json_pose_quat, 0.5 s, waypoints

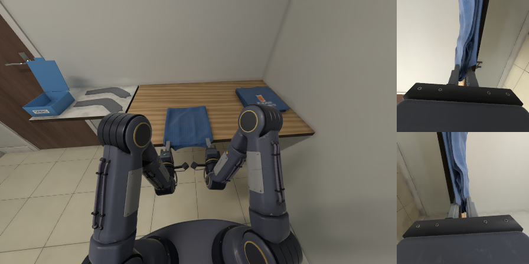R 512 -109 8, 100 -1 -3, 3 0 100, 17. L 514 100 7, 100 -1 -4, -4 0 -100, 16. Base. Head -6 45. Camera 53 -9 555, 70 -7 -71, -11 -99 0
{"right": {"position": [0.512, -0.109, 0.008], "rotation": [0.493, 0.510, 0.507, 0.489], "gripper": 0.017}, "left": {"position": [0.514, 0.100, 0.007], "rotation": [0.488, -0.508, 0.511, -0.493], "gripper": 0.016}, "base": [0.000, 0.000, 0.000], "head": [-0.106, 0.787]}

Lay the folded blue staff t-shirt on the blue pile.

{"right": {"position": [0.512, -0.109, 0.006], "rotation": [0.493, 0.510, 0.508, 0.488], "gripper": 0.004}, "left": {"position": [0.514, 0.100, 0.005], "rotation": [0.489, -0.507, 0.510, -0.494], "gripper": 0.008}, "head": [-0.104, 0.786]}
